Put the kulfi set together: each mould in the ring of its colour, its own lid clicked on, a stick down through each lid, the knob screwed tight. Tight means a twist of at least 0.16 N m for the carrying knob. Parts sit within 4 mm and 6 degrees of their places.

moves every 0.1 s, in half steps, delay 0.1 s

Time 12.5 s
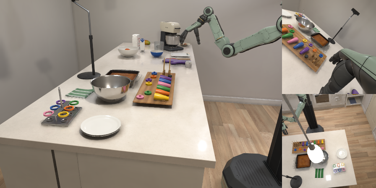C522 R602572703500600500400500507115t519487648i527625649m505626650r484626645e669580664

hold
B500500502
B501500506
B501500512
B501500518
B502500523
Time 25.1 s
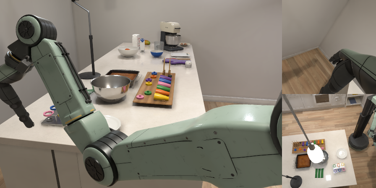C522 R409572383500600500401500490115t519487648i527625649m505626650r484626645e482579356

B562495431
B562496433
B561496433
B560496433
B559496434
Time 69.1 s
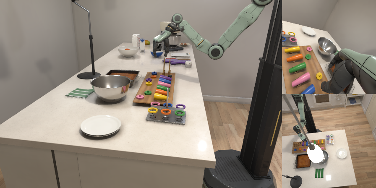C522 R536581632499600500407499463036t519518649i519594650m508552589r486548580e629574626

R504500455500492500500 B505500482
R502498456500492500500 B505500482
R503500458498492500500 B504500482
R503500460498492500500 B504500483
R505500461500494500500 B504500483
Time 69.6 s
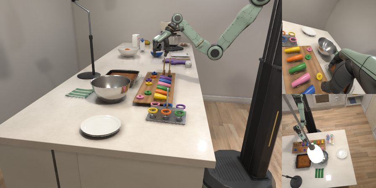C522 R536581631499600500407499462036t519518649i519594650m508552589r486548580e628575626

R505500461500494500500 B504500484
R503500462500492500500 B504500484
R503500462500492498500 B504500485
R503500464500494498500 B503500486
R501500468498494500500 B503500486
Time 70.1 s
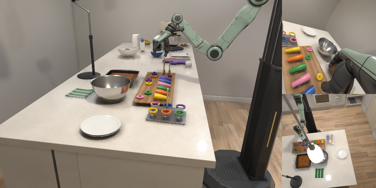C522 R536581631500600500407500462036t519518649i519594650m508552589r486548580e628576626

R503500468498494500500 B503500487
R504498470500494500500 B503500487
R502500470 B503500488
R502500470500496500500 B503500488
R502500472500494500500 B503500489
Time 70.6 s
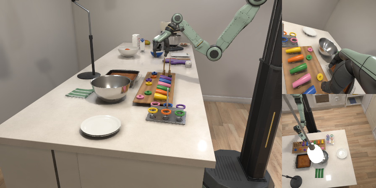C522 R536581630500600500407500462036t519518649i519594650m508552589r486548580e627577626

R502500474 B503500490
R502500476498496500500 B502500491
R502500478498496500500 B502500491
R502500478500496500500 B502500492
R502500480500496500500 B502500492
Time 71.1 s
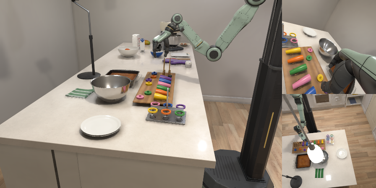C522 R536581629500600500408499462036t519518649i519594650m508552589r486548580e627577627

R501500482500496500500 B502500493
R501500484500496500500 B501500494
R501500484 B501500494
R503500486500498500500 B501500495
R501498488500498500500 B501500496
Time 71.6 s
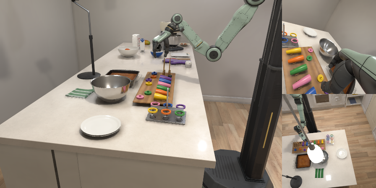C522 R536581628500600500408500461036t519518649i519594650m508552589r486548580e627578627

R501500488500498500500 B501500496
R499500490500498500500
R499500492 B501500498
R499500492500498500500
R502500494 B500500499
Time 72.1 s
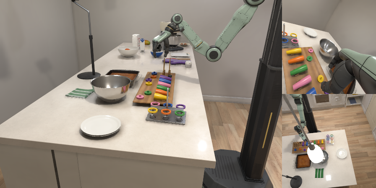C522 R536581628500600500408500461036t519518649i519594650m508552589r486548580e626578626

R502500496
hold
R500500496
hold
hold
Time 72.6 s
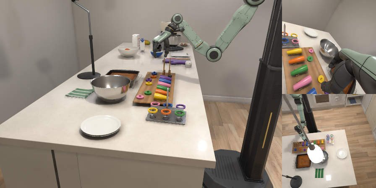C522 R536581626500600500408500460036t519518649i519594650m508552589r486548580e626578626

hold
R499506490500496500500
R496512478498490498500
R490524457498480496500
R485536435496470494500t500501500
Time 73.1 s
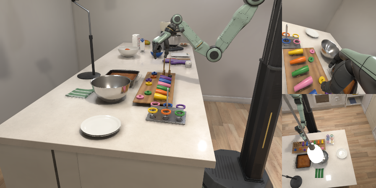C522 R535584621501600499412501453036t519518649i519594650m508552589r486548580e626578625

R481546419495464492500i500499500
R481550411493460493500
R482552407493458493500t500504500i500497500m500500499r500500499
R480552407494458495500t500501500i500499500m500500501r500500501
R480554407492458495500m500500501r500500501
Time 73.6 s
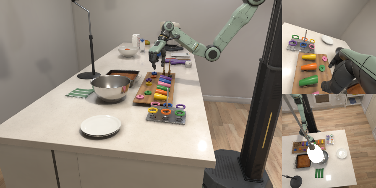C522 R531597600509600497433504426033t520521649i520592650m508552589r486548579e619574619

R480552407491458493500r500500501
R481548413493460493500t500499500
R483546417494464495500
R484542427494468496500
R487534437494472496500
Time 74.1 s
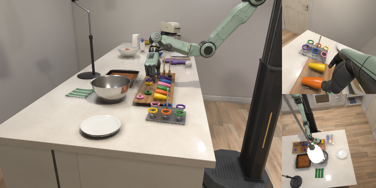C522 R526611576518598496465503406034t519520649i519593650m508552590r486548580e605564611

R487528445496476496500
R491522459496482498500
R494514474496488500500
R497506490
hold
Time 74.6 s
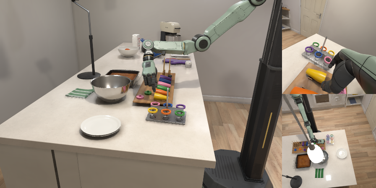C522 R524617564522597496483500401034t519520649i519593650m508552590r486548580e597556606

hold
R500500500500500500500
R500500500
R500500500
R502504502
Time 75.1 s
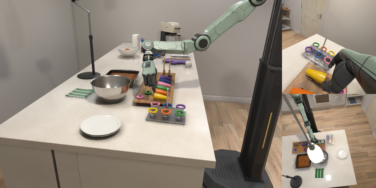C522 R524617564522598496483500401034t519520649i519593650m508552590r486548580e597556606

R502510502
R502518502
R504526500500498500500
R506534500
R506538500
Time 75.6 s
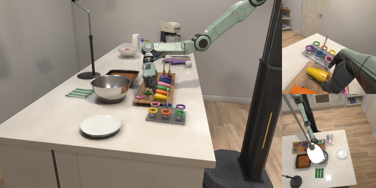C522 R524622564522598496484500401034t520520649i519593650m508552590r486548580e597556606

R508536499
R508530499
R506520500
R502512500
hold
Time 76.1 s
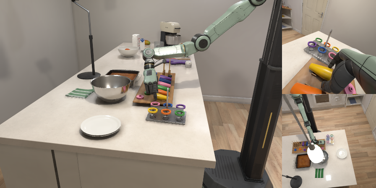C522 R526630564522598496484500401034t519520649i519593650m508552590r486548580e597556606

hold
Rt500502500i500499500
Rt500505500i500496500
hold
Rt500504500i500496500
Rt500504500i500496500
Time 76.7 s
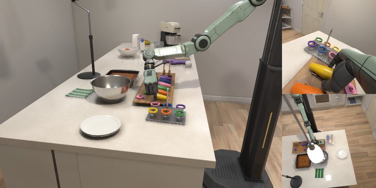C522 R526630564522598496484500401027t520524649i520589650m508552590r486548580e597556606

Ri500496500
Rt500503500i500496500
Rt500504500i500496500
Ri500496500
Rt500501500i500498500m500500499r500500499
Rt500505499i501494499m500500497r500500497
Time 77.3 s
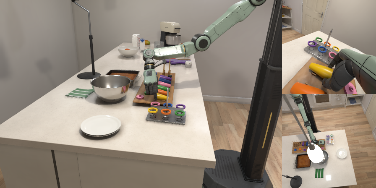C522 R526630564522598496484500401022t520528649i520585650m508552589r486548580e597556606

Rt500510498i501489498m500499496r500500496
Rt501512497i502488497m500500496r500500496
Rt501513497i502487497m500500496r500500496
Rm500500496r500500497
Rm500500496r500500497
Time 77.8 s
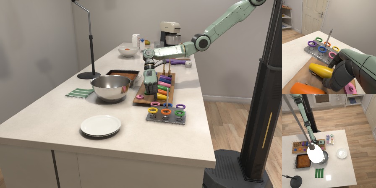C522 R526630564522598496484500401019t520529648i520583650m508552583r486548574e597556606

Rm500500496r500501497
hold
R500496500m500500496r500501497
R500490500
R502478500m500501497r500501497
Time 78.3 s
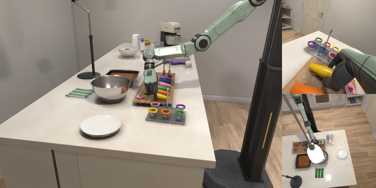C522 R526628564522598496484500401019t520529648i520583650m508552577r486550569e597556606

R500466498502500502500
R497456492504502506500
R495456484505504512500m500501499r500502499
R494462472510508519500
R489470463514510527500
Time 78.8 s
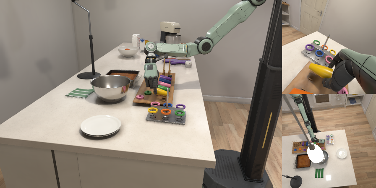C522 R524619561512599501480503402020t520529648i520583650m508554576r486552567e604562604

R486476453519512535500
R484478447519514541500
R485480445520516543500
R483482445522516542500
R483484445522514542500
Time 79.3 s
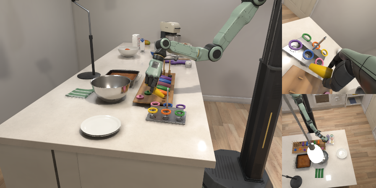C522 R519612548478596520464511407020t520529648i520583650m508554575r486552567e617571594

R482484445522514542500
R482484445522516542500
R483486445520516543500
R488488447519514541500
R492492448521512540500
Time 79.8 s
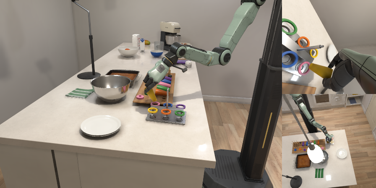C522 R513607534450576542446511416020t520529648i520583650m508554575r486552567e626573583

R494494450519512539500
R496496452517512535500
R498498456517510533500
R505504457517510531500t502513498i501488498
R511506459516510529500
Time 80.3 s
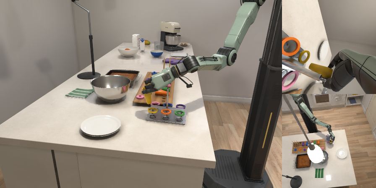C522 R511605522436549559434505425020t520530648i520583650m508554575r486552567e629570572

R523512462512508525500
R534518469510504519500
R537518483507502509500
R532514493
R518508499
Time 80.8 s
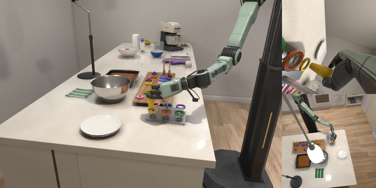C522 R519608516432534565431501428020t521530649i520584650m508554575r486552567e632569566

R506504502500500500500
hold
hold
R500506500
R500516502502500500500
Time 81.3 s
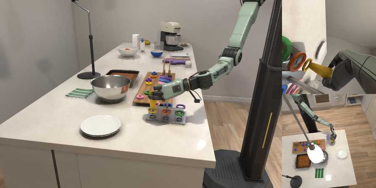C522 R520610516432534565431501428020t521530649i520584650m508554575r486552567e633569566

R500530502504500500500
R500544502
R500546500
R500540500
R500530500
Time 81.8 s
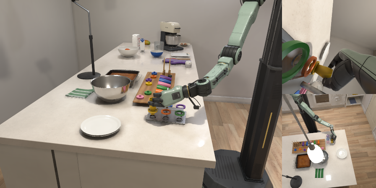C522 R520620516432533566431502428020t521530649i520584650m508554575r486552567e630566563

R502524502
R500514500
R500512500t500509498i501490498
Rt501503499i500496499
Rt502499500i500500499
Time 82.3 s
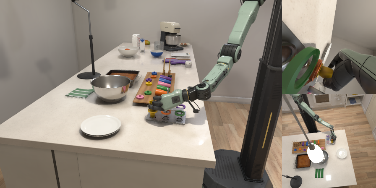C522 R520623516432533566431502428020t518530648i520584650m508554575r486552567e629564561

Ri500501500
Rt502500500i500501500
Rt501499500i500501500
Rt501497500i500502500
Rt500492500i500506500m500499504r500498504
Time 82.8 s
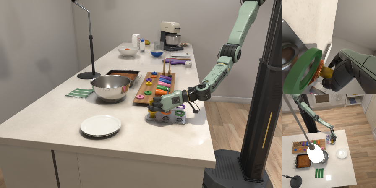C522 R520624516432533566431502428024t521527649i519587650m508554575r486552567e629564562

Rt499493500i500506500m500498508r500497507
Rt499496500i500503500m500499510r500497508
Rm500499508r500499507
Rm500500506r500499505
Rr500500504
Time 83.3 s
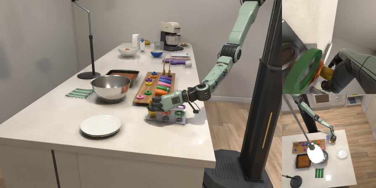C522 R520624516432533566431502428032t520521649i519591650m508552587r487549577e629564562

hold
Rr500500501
hold
Rm500500501
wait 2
R500494500
R500486500
R494472500
